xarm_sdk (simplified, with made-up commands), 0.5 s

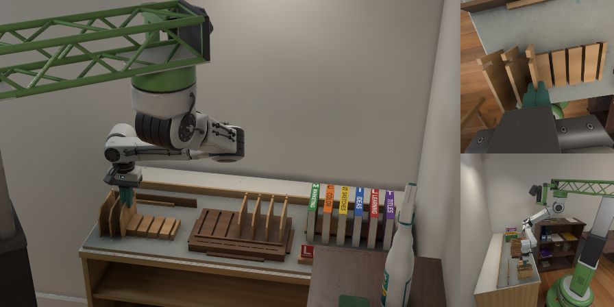R 356 453 107, 0 0 -100, 79 -61 0, 5. Base. Camera -151 -1291 1260, 39 79 -48, 89 -45 0
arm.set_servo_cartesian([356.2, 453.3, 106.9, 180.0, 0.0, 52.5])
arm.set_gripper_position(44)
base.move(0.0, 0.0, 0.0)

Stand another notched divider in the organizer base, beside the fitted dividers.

arm.set_servo_cartesian([424.9, 412.0, 137.0, 180.0, 0.0, 52.6])
arm.set_gripper_position(0)
